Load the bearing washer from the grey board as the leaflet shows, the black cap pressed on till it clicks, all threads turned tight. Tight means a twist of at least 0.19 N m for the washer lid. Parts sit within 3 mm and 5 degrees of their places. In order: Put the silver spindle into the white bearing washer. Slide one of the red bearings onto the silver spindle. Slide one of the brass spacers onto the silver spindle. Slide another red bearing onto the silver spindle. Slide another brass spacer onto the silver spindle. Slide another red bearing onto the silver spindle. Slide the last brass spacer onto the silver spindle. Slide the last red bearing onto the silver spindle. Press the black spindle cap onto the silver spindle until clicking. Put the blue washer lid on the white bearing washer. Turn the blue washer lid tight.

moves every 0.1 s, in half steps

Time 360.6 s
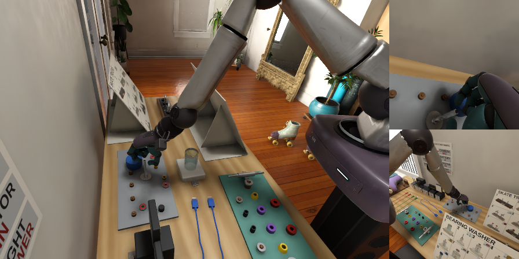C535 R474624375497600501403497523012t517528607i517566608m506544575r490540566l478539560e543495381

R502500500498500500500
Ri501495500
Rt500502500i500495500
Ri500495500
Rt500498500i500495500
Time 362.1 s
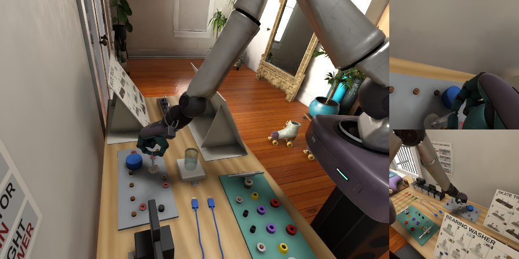C535 R481614377497600500403497525000t518535606i519553608m506544569r490540561l479539556e551485382

R600414531500506500500m500500497r500500497l500500498
R602418533500506498500m500500497l501501498
R606432533
R606452535500504498500m500500497r500501498l500501498
R593474528500504500500
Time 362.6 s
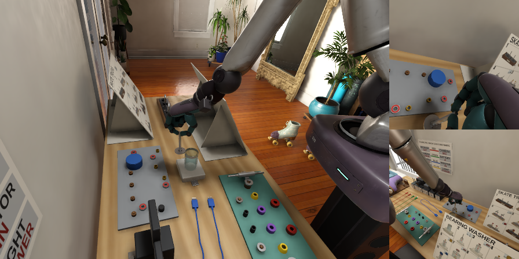C535 R503598384497600501404497529000t518535606i519553608m506544565r490540558l479540553e572469384

R572490523500504500500
R543498514m500501498r500501499l500501499
hold
hold
Rr499502499
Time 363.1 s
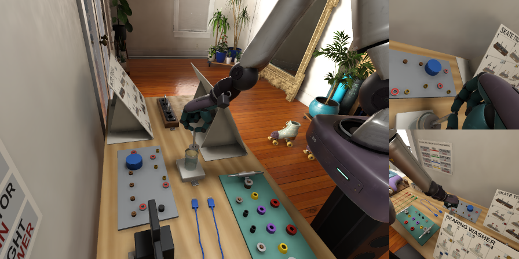C535 R512597387497600501405497530000t518535606i519553608m506545562r490541557l478542551e579467387

hold
hold
R502512500503500504500e496518525
R500528500507500509500e484534543
R502542498508500511500
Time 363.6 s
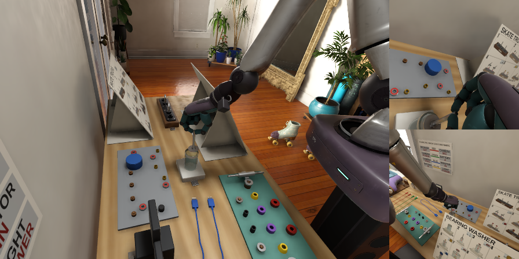C535 R512600387495600503405494530000t518535606i519553608m506545562r490543556l478542551e578469390

R500550500507500509500
R502558498
R502564498
R502566498
R502564500
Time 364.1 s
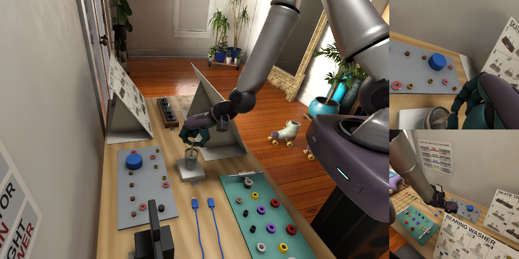C535 R511613387492600505405491530000t518535606i519553608m506545562r490543556l478542551e570481400

R504552499
R502538500
R502520500
hold
hold
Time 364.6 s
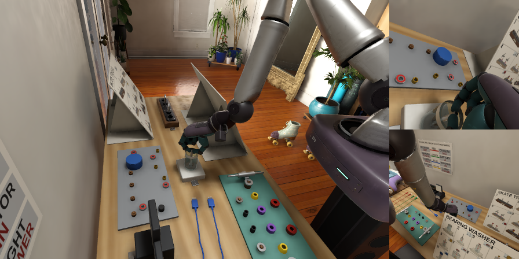C535 R511619387492600505405491530000t518535606i519553608m506545562r490543556l478542551e566489404

hold
Rt500503499i501496498
R502496500t500501499i500499499
R504494499t500499500i500501500
R506492497t500496501i499503500
R498482488t500494501i499505500
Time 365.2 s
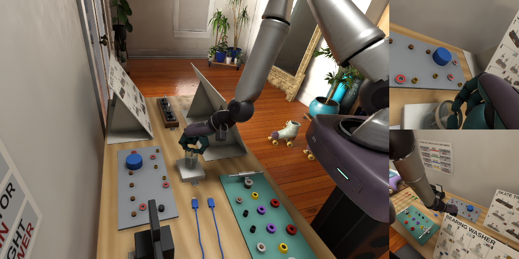C535 R512618387492600505405491530003t518532607i519555608m506545562r490543556l478542551e567489403

R485476478498498500500t499485500i498519499m500499505r500498504l500499501e499480482
R461484455498496498500t499489500i498517499m500499506r500499504l501498505e475488467
R442504436497494496500t499493500m500501507r500498507l500499504
R430536426497494496500t500500499m500500506l500499503
R430562428497494496500m500500505r500500504l500500502
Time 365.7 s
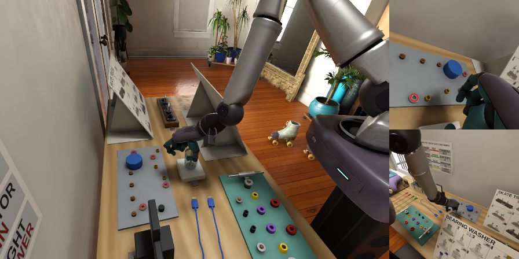C535 R503618378493600504404493527023t517521607i517573607m506545570r490540562l478540555e559488397

R440580436498494498500m500499504r500500502
R449582443498494498500r500500502l501500502
R463572459498494498500r500500502
R475556471498494498500m500500501r500500502l500500502
R488534486
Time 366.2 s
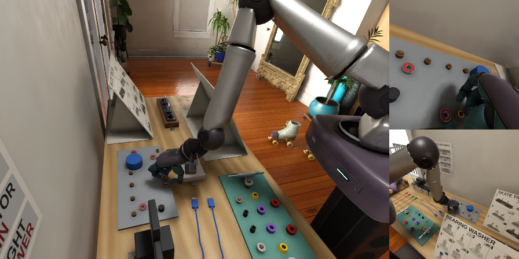C535 R492635366496600501403495523021t517522606i517573607m506544574r490541566l478540558e545504392

Rl500500501
hold
hold
R502514500t500505500i500495500l501499501e498518510
R504526499
R504530499
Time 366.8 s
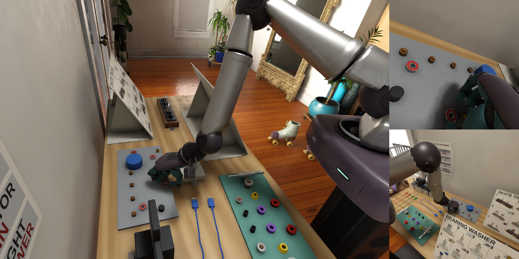C535 R492638366496600501403495522017t517525606i517569607m506544574r490540566l479539560e543508393

R502520500i500495500
hold
Rt500501500i500495500
Rt501502500i501495500
Rt501503500i501495500
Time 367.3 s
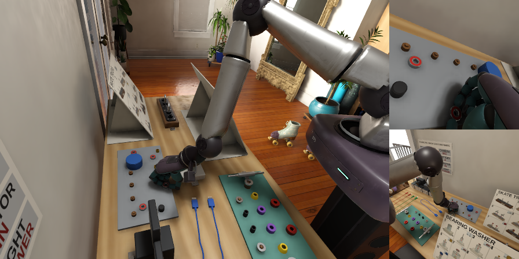C535 R492641366495600501403495523011t517527606i518563608m506544574r490540566l479539560e543511394

Rt501504501i501495500
Rt500501501i500499500
Rt500502499i500498498m500500499r500500499l500500499
R502500500t500503498i500497497m500500497r500500497l500500497
R502492502498502500500l501500497
R505480505t500504499i501495499m500500497r500500497
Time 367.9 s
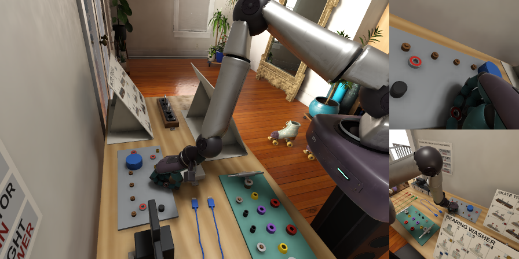C535 R492640366496600501403495523009t518529606i518562608m506544572r490540564l479539557e543511394

R514456514500504500500t500503499m500500497r500500497l501501497
R526434526500504500500m500500497
R540416538500506500500
R548406547500506500500i501495497m500500497r500500497l500500498e571406514
R554402552500506500500e580402510
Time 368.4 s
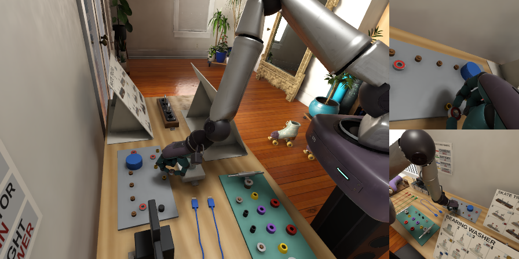C535 R497627372495600501404495526008t518530607i518562609m506544568r490540561l479540554e551497395

R555404554500506500500e588404505
R557414556m500501498r500501498l500501499e589414503
R557430556500504498500e586430505
R552456551500504498500
R543480542500504498500
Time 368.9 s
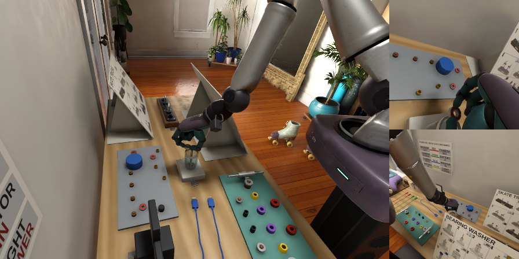C535 R509610383496600501405496530009t518530607i518562608m506545565r490541558l479541552e569480397

R528496524500504500500m500500499r500501499l500501500
hold
hold
hold
R502516500
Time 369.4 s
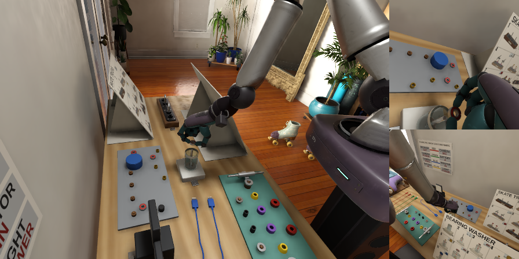C535 R512610387496600501405496531009t518530607i518562608m506545564r490542557l478542552e573479399

R500532500502500498500
R500540500
R500534500502500498500
R502524500
R502518500
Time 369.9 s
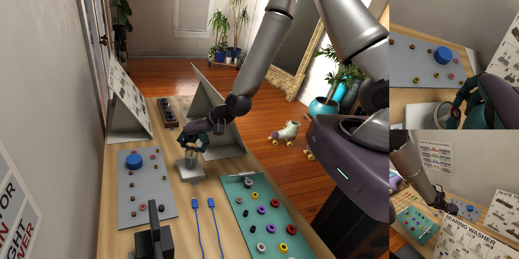C535 R512617387497600502405497531009t518530607i518562608m506545564r490542557l478542552e568485401

hold
hold
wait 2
Rt500501499i500497499
Rt500500499i500499500
R502500500t500498500i500502500
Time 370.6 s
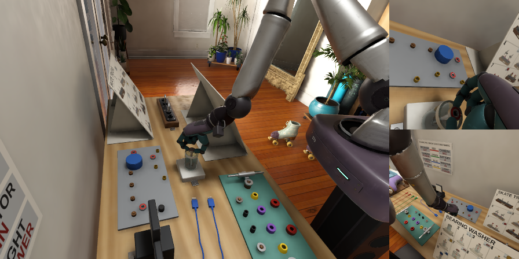C535 R512618387497600502405497531009t518530607i518562609m506545564r490542557l478542552e567486402

Rt500495501i500505500
Rt500495502
Rt499498500i499505500m500499503r500500502l500499502
Ri499502499m500500506l500498503
Rm500500506r500499506l500499502
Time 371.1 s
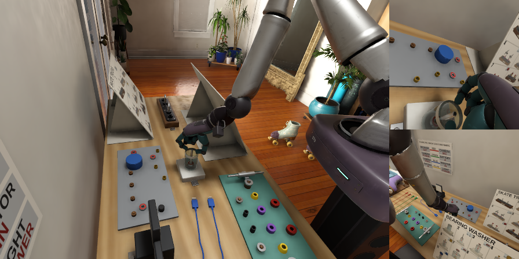C535 R512618387497600502405497531016t517525607i517568608m506544567r490542559l478540554e567486402

Rm500500506r500499504l501498503
R502496500m500499505r500500504l501498503
R497488496r500500502
R488478490500504500500r500500502l500500502
R466480477500508500500
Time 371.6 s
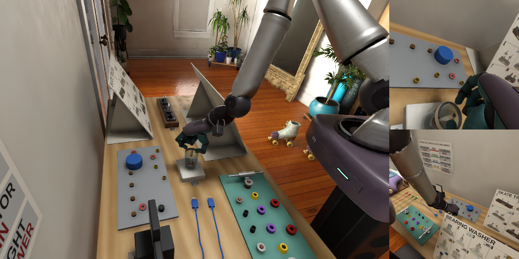C535 R511617386497600502405497532015t517526607i517568608m506543574r490541564l479538558e567485401

R440494463500510502500r500500502
R424524453500512502500r500499501l500501501e424530453
R422554453500514502500r500499501e412560465
R431578458500514500500e411582475
R442586464500514500500
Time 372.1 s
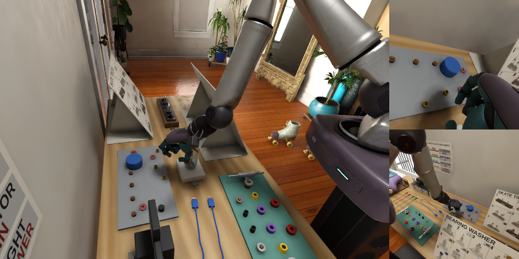C535 R498621379497600502408496539015t517526607i517568608m506543574r490540566l478539559e552492392

R457580472500512502500
R471566480500510502500
R484546488500508502500
hold
hold
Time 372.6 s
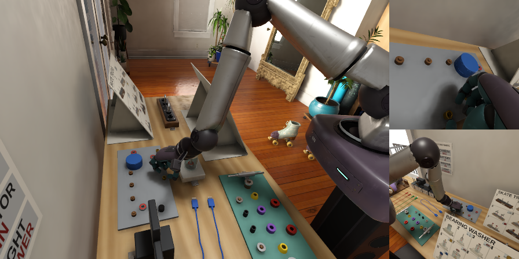C535 R490636374497600502412496546015t517526607i517568608m506543574r490540566l478539559e542505389

hold
hold
R500512500t501505499i501495500
R500524498
R500526500
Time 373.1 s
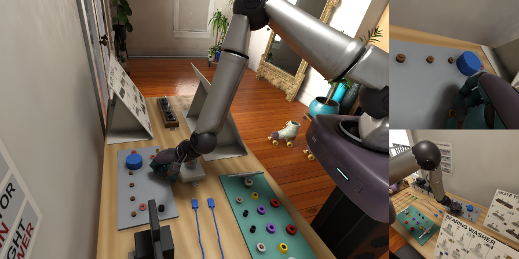C535 R490639374496600502412496547009t518530606i518564608m506543574r490540566l478539559e542507389

R500518500t500502500i500495500
Ri500495500
R502502500t499497500i500495500
Rt500496500i501495500
Ri501495500
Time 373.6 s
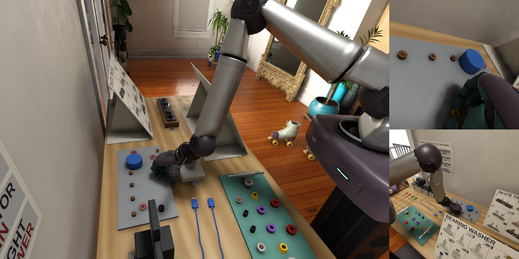C535 R490640374496600502412496547007t517528606i519557608m506543574r490540566l478539559e541509390

Ri501495500
Ri500495500
Rt500501500i500499500
R502496500t500504499i500498498m500500498r500500499l501500499
R504486501t500505499m500500497r500500497l501500497
